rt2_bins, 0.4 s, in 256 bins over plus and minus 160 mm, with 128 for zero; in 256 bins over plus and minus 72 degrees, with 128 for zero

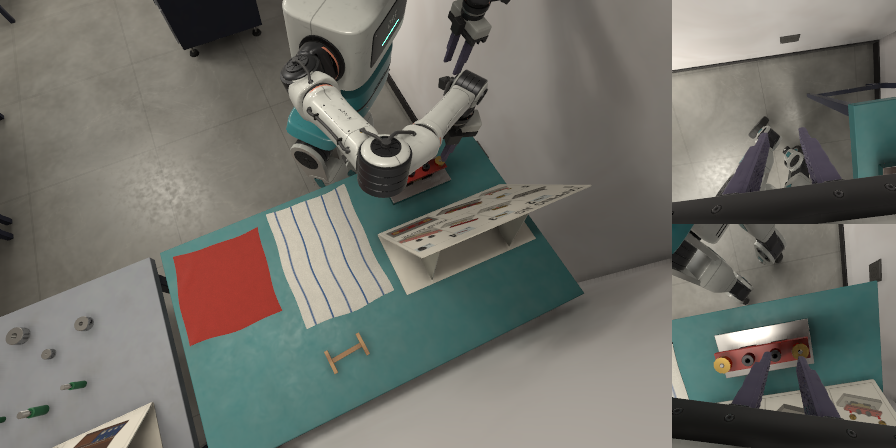R 374 -120 965, 0 0 -100, 85 53 0, 40. L 300 214 979, 0 0 -100, 77 -64 0, 46. Base. Camera 370 -685 1758, -18 30 -94, 89 46 -2

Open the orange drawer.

0 114 111 131 128 128 155 182 128 128 127 128 128 155 163 128 128 128
